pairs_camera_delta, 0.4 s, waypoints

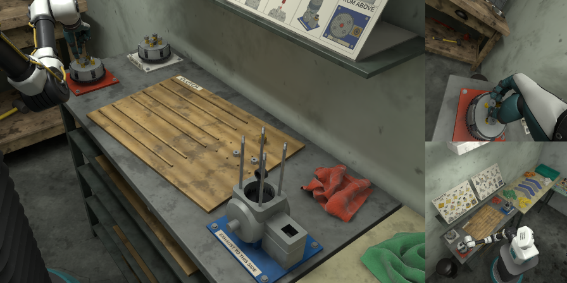R -457 -300 1456, 1 79 61, -15 -60 78, 18, tips 15 30 125, 24 63 126, 6 64 126, -10 41 63, -22 39 57. Base. Camera 759, 0 -79 -61

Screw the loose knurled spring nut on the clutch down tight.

position x=+0 y=+0 z=+0 rotation rx=-0.4 ry=-40.4 rz=-30.7 grip=-1 thumb thumb_x=+0 thumb_y=+0 thumb_z=+0 index index_x=+0 index_y=+0 index_z=+0 middle middle_x=+0 middle_y=+0 middle_z=+0 ring ring_x=+0 ring_y=+0 ring_z=+2 little little_x=+0 little_y=+0 little_z=+2 | base forward=+0 left=+0 turn_left=+0.0
